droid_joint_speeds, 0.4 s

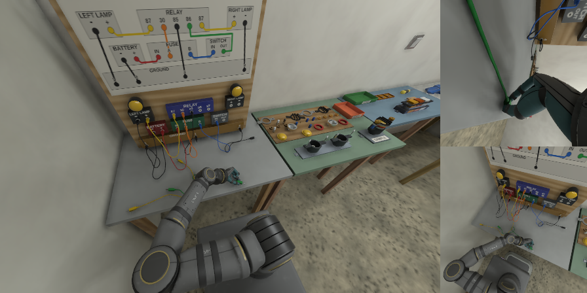R joints -98 82 -75 134 41 39 13, 345 -41 12, -37 -59 -72, 85 -52 -1, 3, tips 13 26 104, 14 46 106, 5 36 57. Torso joints 518. Base. Head -15 48. Camera 15 139 668, 65 -17 -74, -26 -97 0

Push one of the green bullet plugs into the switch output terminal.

[0.00, -0.05, -0.14, 0.03, -0.08, 0.01, -0.07, 1.00, 0.000, 0.002, 0.000, 0.000, 0.000, 0.000, 0.000, 0.003, -0.001, 0.000, 0.000, 0.000, 0.000, 0.00, 0.00]
